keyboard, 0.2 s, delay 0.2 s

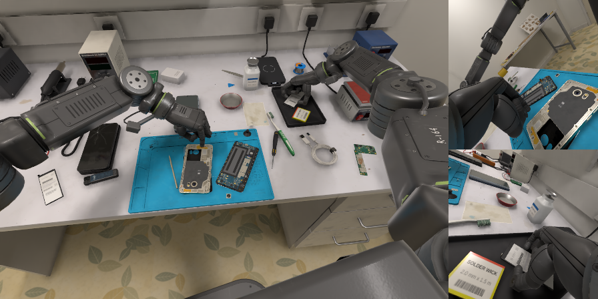R 233 487 583, -16 97 -19, -80 -2 59, 22, tips 14 16 91, 15 63 92, 6 38 53, -8 36 47, -18 35 43. L -59 431 351, 27 96 -5, -94 27 20, 0, tips 17 -37 67, 15 -40 104, 5 -36 62, -8 -34 55, -18 -32 50. Base. Head -17 52. Camera 493, 0 79 61, 100 0 0

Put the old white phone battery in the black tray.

R> x15 thumb 1 -2 1 index 0 2 2 L> a1
